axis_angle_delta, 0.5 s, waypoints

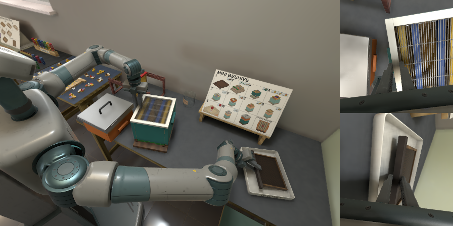R 816 -567 36, 53 -61 -59, 39 -44 81, 23. L 503 114 230, 0 0 -100, 60 -80 0, 19. Base. Camera 157 -557 902, 47 53 -71, 75 -66 1

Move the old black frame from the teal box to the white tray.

right position: -0.1 0.0 -0.1; rotation: 0.89 0.46 0.00 0.8; gripper: 3.8
left position: 0.0 0.0 0.0; rotation: -0.87 -0.50 0.00 0.1; gripper: 2.9
base: 0.0 0.0 0.0
